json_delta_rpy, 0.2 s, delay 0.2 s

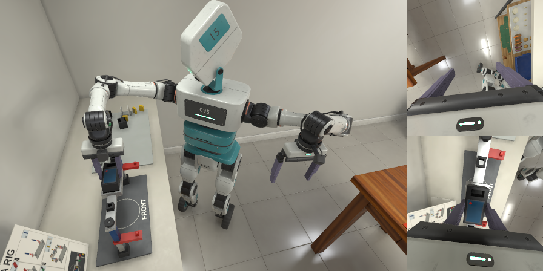R 546 -228 301, 6 -4 -100, -59 80 -6, 58. L 317 415 348, 0 0 -100, 48 -88 0, 128. Base. Camera 905 274 989, -70 -25 -67, -37 93 4

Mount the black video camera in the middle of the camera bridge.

{"right": {"position": {"x": 2.0, "y": -1.1, "z": -5.6}, "rotation": {"roll": 0.8, "pitch": 1.6, "yaw": -0.1}, "grip": 0.37}}
